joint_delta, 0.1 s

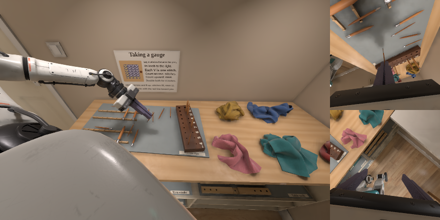R joints 6 114 34 134 -50 92 -109, 274 -280 331, 15 4 -99, -29 -95 -8, 128. L joints 36 109 -59 111 -37 45 91, 379 394 147, 38 -54 -75, 89 43 14, 3. Torso joints 388. Base. Head 42 41. Camera 132 57 545, 56 51 -66, 67 -74 0

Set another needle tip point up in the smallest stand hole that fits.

R500501500500500500500500 L495421537472506533511497 B500500500 E499500
